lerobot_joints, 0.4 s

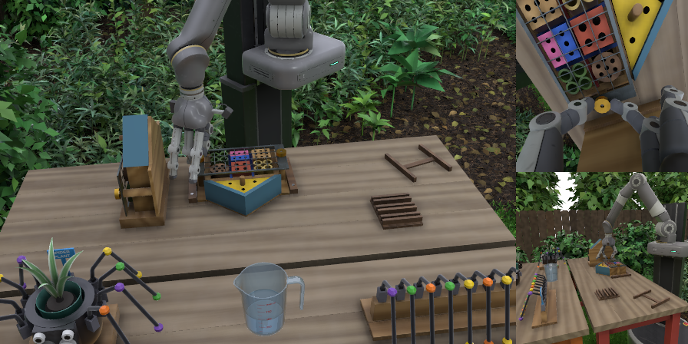R joints 51 27 -27 121 9 42 -44, 174 -437 106, 0 0 -100, 50 -87 0, 23, tips 0 -24 175, 30 103 173, 0 23 178, -30 95 176. Torso joints 764. Base. Camera 1219 -1091 863, -64 53 -56, 65 76 -4
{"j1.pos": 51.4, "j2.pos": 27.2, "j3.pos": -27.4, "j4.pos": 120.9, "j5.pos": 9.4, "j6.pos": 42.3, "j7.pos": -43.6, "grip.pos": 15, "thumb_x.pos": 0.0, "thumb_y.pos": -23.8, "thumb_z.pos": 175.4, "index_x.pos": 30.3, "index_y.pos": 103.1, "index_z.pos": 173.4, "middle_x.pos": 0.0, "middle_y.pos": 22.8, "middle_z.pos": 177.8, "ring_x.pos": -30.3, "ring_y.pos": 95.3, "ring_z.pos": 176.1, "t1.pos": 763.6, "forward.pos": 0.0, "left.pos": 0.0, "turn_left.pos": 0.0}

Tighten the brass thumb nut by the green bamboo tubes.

{"j1.pos": 61.3, "j2.pos": 25.2, "j3.pos": -16.1, "j4.pos": 121.1, "j5.pos": 1.2, "j6.pos": 40.5, "j7.pos": -79.1, "grip.pos": 21, "thumb_x.pos": 0.0, "thumb_y.pos": -28.5, "thumb_z.pos": 175.4, "index_x.pos": 30.3, "index_y.pos": 106.1, "index_z.pos": 171.0, "middle_x.pos": 0.0, "middle_y.pos": 27.0, "middle_z.pos": 178.1, "ring_x.pos": -30.3, "ring_y.pos": 101.0, "ring_z.pos": 173.1, "t1.pos": 763.6, "forward.pos": 0.0, "left.pos": 0.0, "turn_left.pos": 0.0}
